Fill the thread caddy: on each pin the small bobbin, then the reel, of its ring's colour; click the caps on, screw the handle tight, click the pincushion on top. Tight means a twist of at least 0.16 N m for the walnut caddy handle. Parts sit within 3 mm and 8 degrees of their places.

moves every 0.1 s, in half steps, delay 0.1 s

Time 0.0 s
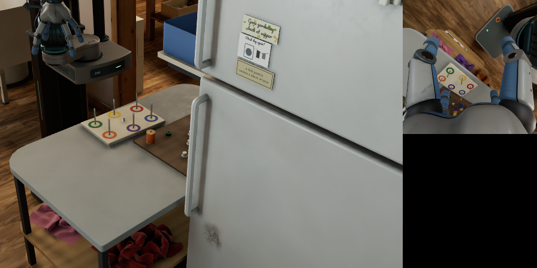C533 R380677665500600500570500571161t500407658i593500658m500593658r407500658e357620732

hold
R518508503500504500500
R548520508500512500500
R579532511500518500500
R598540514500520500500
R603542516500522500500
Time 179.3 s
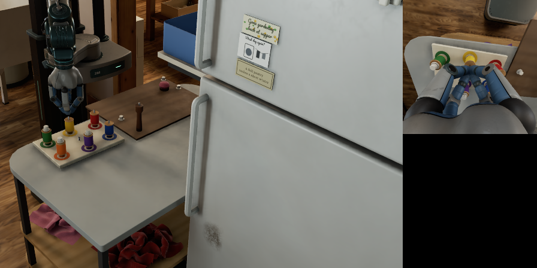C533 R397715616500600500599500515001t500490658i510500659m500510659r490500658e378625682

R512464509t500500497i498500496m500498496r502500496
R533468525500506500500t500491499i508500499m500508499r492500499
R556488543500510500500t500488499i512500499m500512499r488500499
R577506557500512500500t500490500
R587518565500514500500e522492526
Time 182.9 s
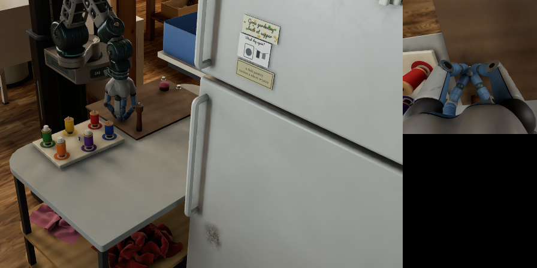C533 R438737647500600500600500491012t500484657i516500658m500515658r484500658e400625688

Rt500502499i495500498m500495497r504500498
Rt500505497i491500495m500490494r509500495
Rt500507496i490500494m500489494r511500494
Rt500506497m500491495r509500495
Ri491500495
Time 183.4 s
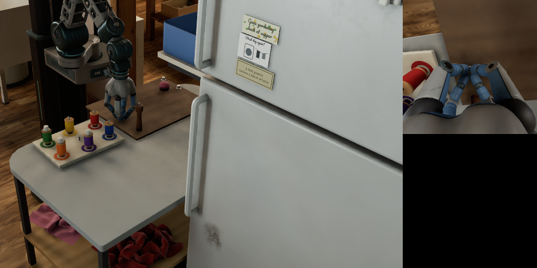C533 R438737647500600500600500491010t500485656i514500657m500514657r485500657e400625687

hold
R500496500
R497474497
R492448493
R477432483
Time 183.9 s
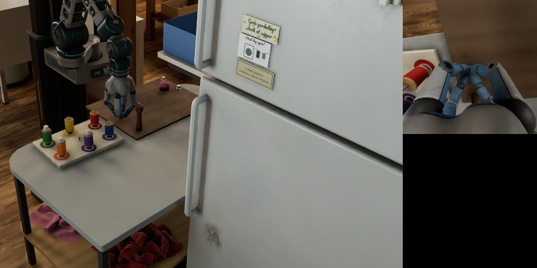C533 R437731647500600500600500491010t500485657i514500657m500514657r485500657e398623690

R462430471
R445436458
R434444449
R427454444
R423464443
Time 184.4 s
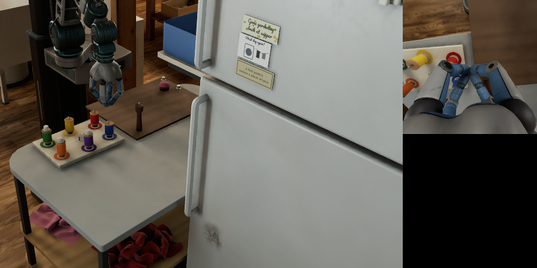C533 R423715636500600500600500491010t500485657i514500657m500514657r485500657e387621692

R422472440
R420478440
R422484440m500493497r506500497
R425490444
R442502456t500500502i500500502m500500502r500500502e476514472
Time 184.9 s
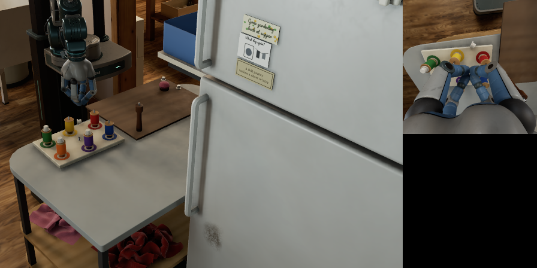C533 R402710620500600500600500491004t500488655i511500655m500511655r489500655e380623686

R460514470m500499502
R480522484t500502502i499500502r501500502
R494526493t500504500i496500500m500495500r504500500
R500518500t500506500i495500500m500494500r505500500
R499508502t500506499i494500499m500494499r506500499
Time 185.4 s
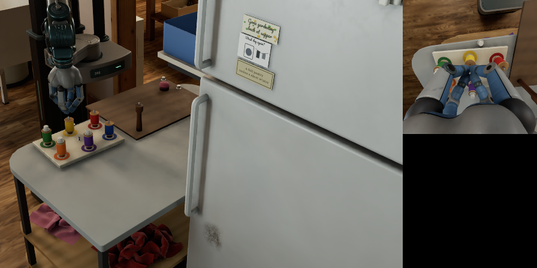C533 R397715616500600500600500491004t500489659i512500658m500511659r488500658e378625681

Rt500504498i496500498m500495497r505500498
Rt500508496i489500495m500488494r511500495
Rt500511494i485500492m500484491r515500492
Rm500484492
hold
Rt500506497i495500497m500490495r505500497
Rt500486505i517500506m500513504r485500505
Rt500450508i566500505m500542508r437500505
Rt500430502i594500491m500574501r397500485
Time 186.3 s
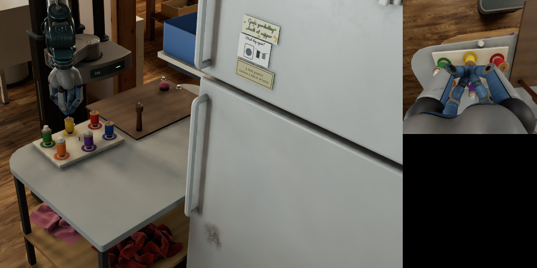C533 R397715616500600500600500491014t500482661i519500662m500515661r482500661e378625682

Rt500438495i592500475r405500474
Rt500465492i557500474m500540494r447500478
Rt500483494m500523493r483500489
Ri511500491r491500492
hold
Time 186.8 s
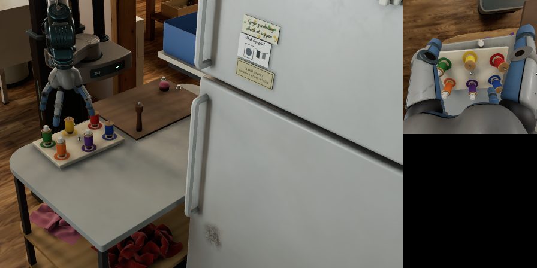C533 R397715616500600500600500491161t500408658i620500641m500588660r383500644e378625682

R501500503500496500500t500511499m500491498
R499500508500488500500m500489499
R499500513500482500500t500511499m500490499
R499498515500478500500t500512500m500490500
R499498515500476500500t500513500m500488500
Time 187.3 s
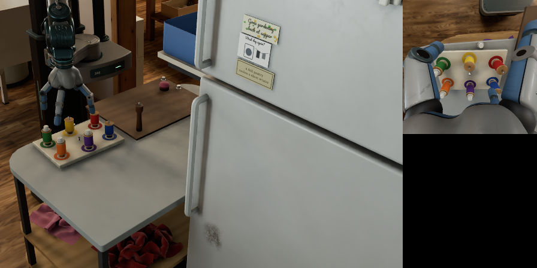C533 R397715618500600500600500498144t500419657i624500638m500582658r376500638e378625683

R499500515500476500500t500513500m500488500
R499500515502476501500t500512500m500489500
R501498513500476500500t500512500m500489500
R499500515500476500500t500512500m500489500
R499500515500476500500t500512500m500489500
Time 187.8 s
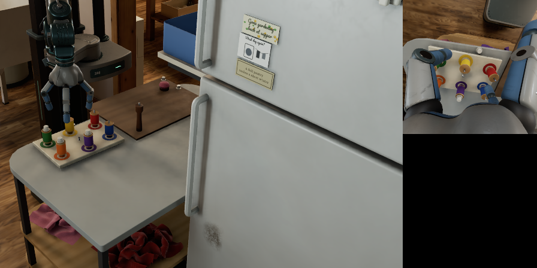C533 R397714622500600500597500523104t500441657i624500638m500564658r376500638e376623686

R499500515500476500500t500512500m500489500
R499498515500476500500t500512500m500488500
R499498515500476500500t500512500m500488500
R501500515500476500500t500512500m500488500
R501500515502478501500t500512500m500487500
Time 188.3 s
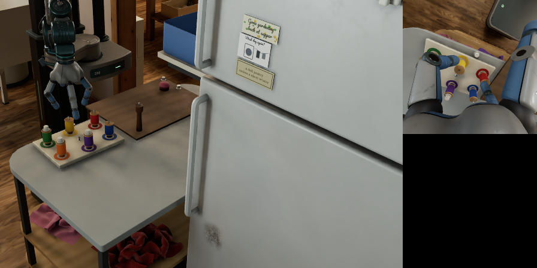C533 R396714625500600500590500544068t500460657i624500638m500547658r376500638e375622689

R499498515500478500500t500511500m500487500
R499500515500476500500t500505500m500487500
R499500515500476500500m500497499
R499502513500476500500t500509497i498500501m500487495r502500502
R499508513500478500500t500502500i499500500m500495500r499500500
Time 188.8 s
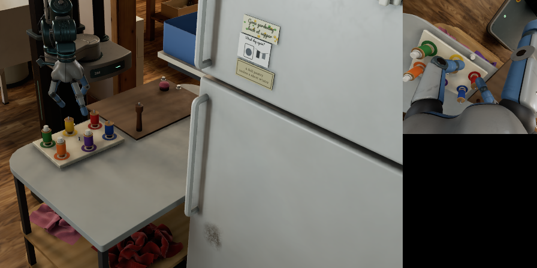C533 R396714629500600500578500562042t500471657i624500638m500532657r376500638e373621692

R498518510500484500500t500507497i498500502m500488496r502500502
R500532506500492500500t500514493i496500503m500478489r506500505
R501532503t500497501i501500499m500502501r499500500
R500518500m500509505
R500504500500500500500
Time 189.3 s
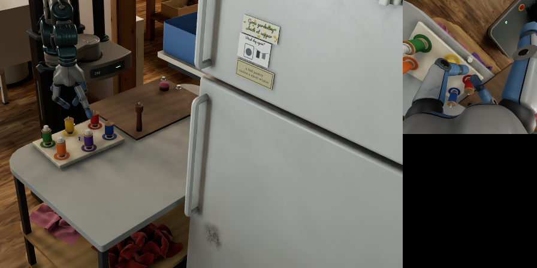C533 R396720631500600500572500570018t500480654i622500640m500517653r378500640e374622691

hold
hold
R500524500
R499548502
R499562502
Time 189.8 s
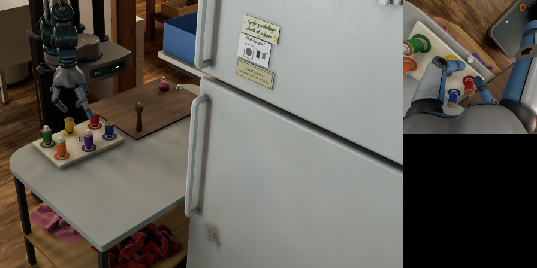C533 R396724631500600500572500570035t500473657i623500638m500527658r376500638e374623689

R500560500
R500550500
R500536500
R500526500
R500522500
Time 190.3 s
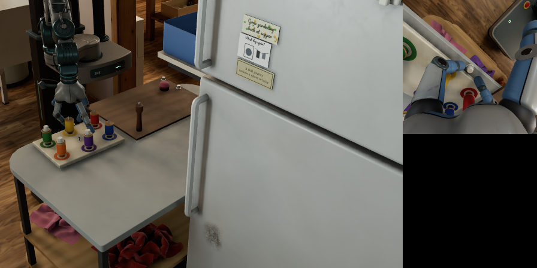C533 R396737631500600500572500570035t500473657i623500638m500527658r376500638e377626683

R500514500
hold
hold
R500500500
hold
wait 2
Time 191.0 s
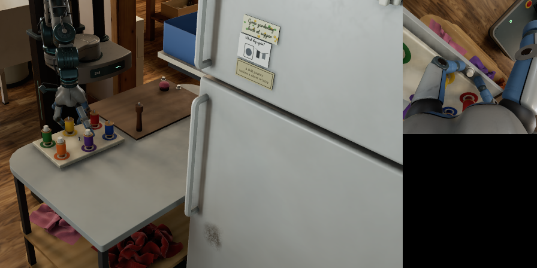C533 R396739631500600500572500570035t500473657i623500638m500527658r376500638e377627682

Rt500504501m500495500
hold
Rt500505500m500494500
Rt500506500m500494500
Rt500506500m500494500
Rt500506500m500494500
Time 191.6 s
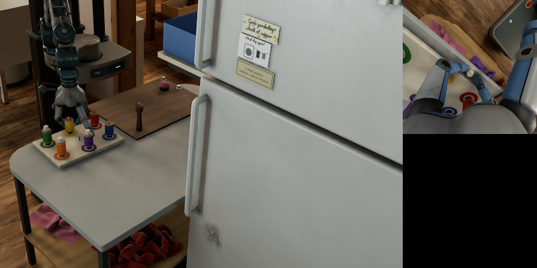C533 R396739631500600500572500570020t500480658i623500638m500519658r376500638e377626682

Rt500506500m500494500
Rt500506500m500494500
Rt500502499m500497499
Rt500504497i499500501m500492496r502500502
Rt500506495i496500504m500489493r506500505
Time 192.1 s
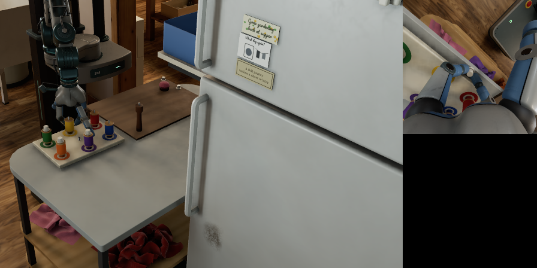C533 R396739631500600500572500570011t500485658i623500638m500515658r376500638e377626682

Rt500506496i493500505m500490494r507500506
Rt500507497i493500505m500490495r507500506
Ri493500505r507500505
Ri493500505r507500505
Ri494500504r507500505
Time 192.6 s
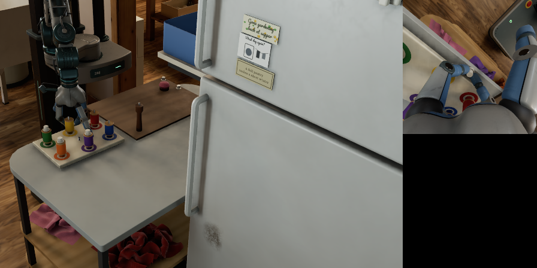C533 R396739631500600500572500570010t500486657i614500646m500514658r385500646e377626682

Ri494500504r507500505
Ri494500504r507500505
hold
Ri495500503r507500505
Ri495500503m500489495
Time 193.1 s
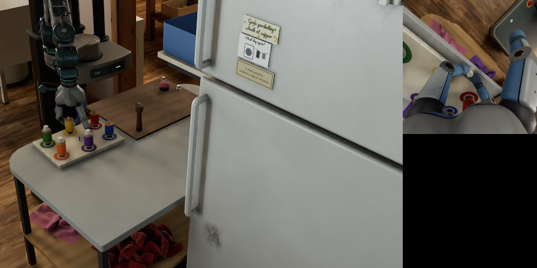C533 R396739631501600499572500570010t500486657i606500651m500514658r388500648e377626682

R499498502i495500503r505500504
R502474501i495500503r503500502
R508446501502504501500i495500503
R529424498502514501500
R546416498502524501500
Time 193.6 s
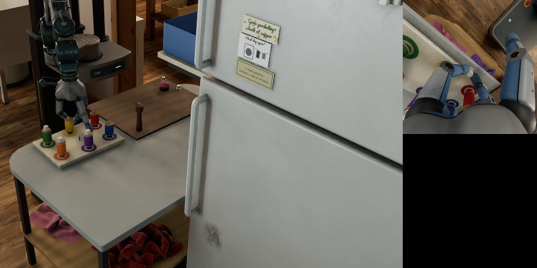C533 R398729631501600500575500567009t500486657i599500655m500514658r391500650e376624687

R557416496502532501500e514490520
R562422496500536500500
R559438497500534500500
R555458497502528501500
R539484498502520501500
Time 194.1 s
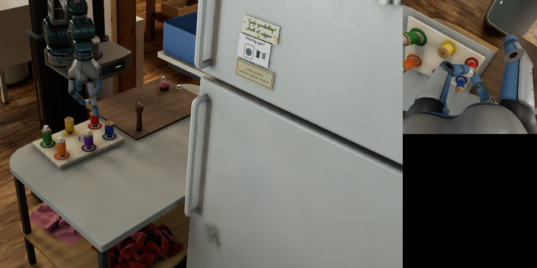C533 R413711631500600500590500543009t500486657i598500656m500514658r391500650e381622691

R524506498500514500500
R511522498
R504528500
R500520500
R500508500
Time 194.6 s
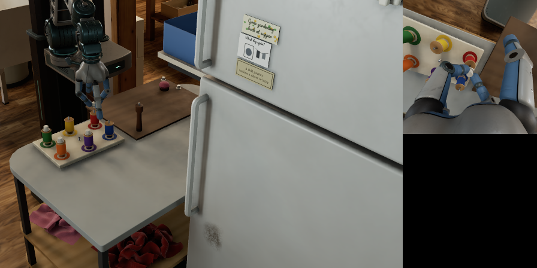C533 R416716630500600500593500537009t500486657i598500656m500514658r391500650e384623689

hold
hold
R500506500
R500512500
R500514500
R500512500
